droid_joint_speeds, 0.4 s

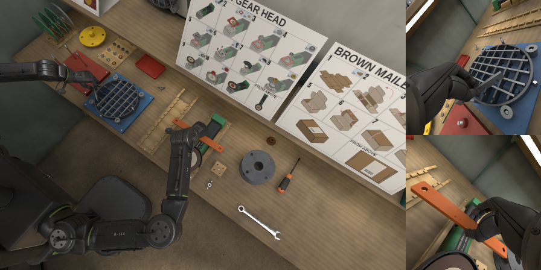R joints 108 57 -106 90 78 -59 38, 616 -316 130, 0 -1 -100, 100 -1 0, 22, tips 11 22 104, 19 57 105, 5 58 105, -9 36 47, -18 35 43. L joints 117 63 -115 112 87 -48 22, 527 223 114, 2 0 -100, -87 50 -2, 0, tips 12 -34 104, 20 -44 106, 5 -45 105, -8 -36 47, -18 -35 43. Torso joints 612. Base. Camera 354 -512 1013, 29 18 -94, 57 -82 2

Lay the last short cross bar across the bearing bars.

[0.00, -0.30, 0.06, 0.25, -0.19, -0.19, 0.57, 0.91, 0.000, 0.000, 0.000, 0.000, 0.000, 0.000, 0.000, 0.000, 0.000, 0.000, 0.000, 0.000, 0.000, 0.000, 0.000, -0.28, -0.03, 0.18, -0.34, 0.71, 0.11, -1.24, 1.00, 0.000, 0.000, 0.000, 0.000, 0.000, 0.000, 0.000, 0.000, 0.000, 0.000, 0.000, 0.000, 0.000, 0.000, 0.000, 0.000, 0.000, 0.000, 0.000]
